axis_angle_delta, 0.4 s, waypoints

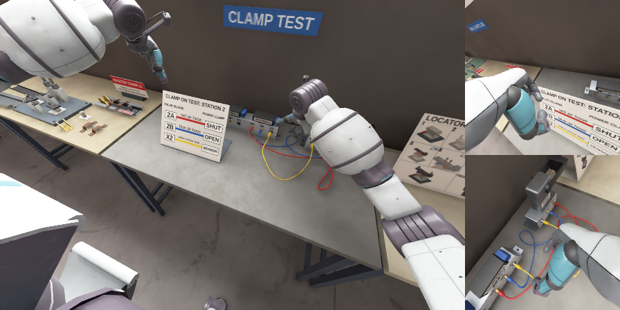R 752 27 176, 29 58 -76, 21 -81 -55, 44, tips 21 14 150, 21 104 152, 9 54 93. L 629 524 365, 3 -17 -99, -69 -72 10, 11, tips 24 -36 133, 26 -81 135, 8 -54 93. Base. Head 22 49. Camera 112 28 678, 61 25 -75, 37 -93 0

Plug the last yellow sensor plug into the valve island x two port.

right position: -4.0 -6.6 6.3; rotation: 0.44 -0.28 0.85 17.4; gripper: 4.8; thumb: 0.2 -0.2 0.3; index: 0.0 0.1 0.2; middle: 0.0 0.0 0.0
left position: 0.0 0.1 0.0; gripper: 1.1; thumb: 0.0 0.0 0.0; index: 0.0 0.0 0.0; middle: 0.0 0.0 0.0
base: 0.0 0.0 0.0
head: -0.2 -0.1
